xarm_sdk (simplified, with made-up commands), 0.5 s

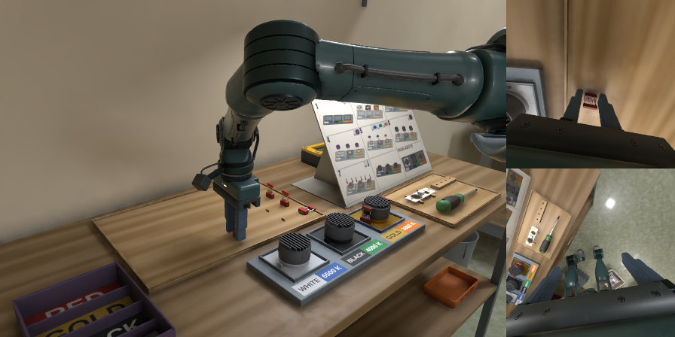R 399 -119 312, 0 0 -100, 0 -100 0, 110. L 216 611 28, 0 0 -100, 81 59 0, 29. Base. Camera -494 521 447, 93 7 -37, 8 -100 1
right.set_servo_cartesian([399.2, -119.2, 311.7, -180.0, 0.0, 0.0])
right.set_gripper_position(850)
left.set_servo_cartesian([216.0, 611.1, 28.0, -180.0, 0.1, 126.3])
left.set_gripper_position(228)
base.move(0.0, 0.0, 0.0)

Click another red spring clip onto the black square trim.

right.set_servo_cartesian([399.0, -119.3, 311.7, -180.0, 0.0, 0.0])
left.set_servo_cartesian([215.6, 610.5, 24.7, -180.4, -0.1, 126.3])
left.set_gripper_position(4)
base.move(-0.1, 0.0, 0.0)
